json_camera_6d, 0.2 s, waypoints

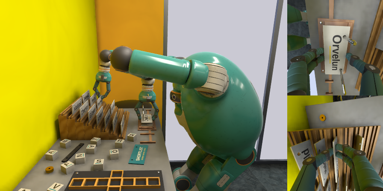R -248 3 1184, -16 96 24, 99 15 5, 0, tips 0 -10 145, 12 7 146, -12 7 146. L 16 115 1076, -2 97 24, -100 -2 -1, 54, tips 0 36 146, 12 -35 147, -12 -35 147. Base. Camera 414, -1 -97 -24
{"right": {"position": [-0.248, 0.003, 1.184], "rotation": [-0.011, -0.242, 0.970, 0.988, 0.149, 0.048], "gripper": 0.000, "thumb": [0.000, -0.010, 0.145], "index": [0.012, 0.007, 0.146], "middle": [-0.012, 0.007, 0.146]}, "left": {"position": [0.016, 0.115, 1.076], "rotation": [0.004, 0.237, -0.971, -1.000, -0.022, -0.009], "gripper": 0.054, "thumb": [0.000, 0.036, 0.146], "index": [0.012, -0.035, 0.147], "middle": [-0.012, -0.035, 0.147]}, "base": [0.000, 0.000, 0.000]}

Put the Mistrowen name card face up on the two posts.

{"right": {"position": [-0.247, 0.003, 1.183], "rotation": [-0.011, -0.242, 0.970, 0.988, 0.150, 0.048], "gripper": 0.000, "thumb": [0.000, 0.001, 0.140], "index": [0.012, -0.001, 0.142], "middle": [-0.012, -0.001, 0.143]}, "left": {"position": [0.016, 0.115, 1.077], "rotation": [0.004, 0.240, -0.971, -1.000, -0.023, -0.010], "gripper": 0.052, "thumb": [0.000, 0.035, 0.145], "index": [0.012, -0.033, 0.147], "middle": [-0.012, -0.034, 0.147]}, "base": [0.000, 0.000, 0.000]}
